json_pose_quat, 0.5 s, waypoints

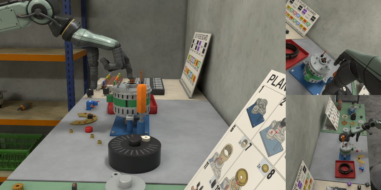R 525 -206 171, 24 -9 -97, 91 -33 25, 64, tips 20 -2 150, 20 110 150, 8 52 90, -13 49 80. Base. Camera 238 -950 323, 45 86 -25, 89 -46 2
{"arm": {"position": [0.525, -0.206, 0.171], "rotation": [0.105, 0.814, 0.567, 0.072], "gripper": 0.064, "thumb": [0.020, -0.002, 0.150], "index": [0.020, 0.110, 0.150], "middle": [0.008, 0.052, 0.090], "ring": [-0.013, 0.049, 0.080]}, "base": [0.000, 0.000, 0.000]}

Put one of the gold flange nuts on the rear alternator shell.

{"arm": {"position": [0.471, -0.228, 0.079], "rotation": [0.052, 0.874, 0.482, 0.033], "gripper": 0.043, "thumb": [0.020, 0.011, 0.148], "index": [0.022, 0.089, 0.130], "middle": [0.008, 0.053, 0.090], "ring": [-0.013, 0.048, 0.079]}}
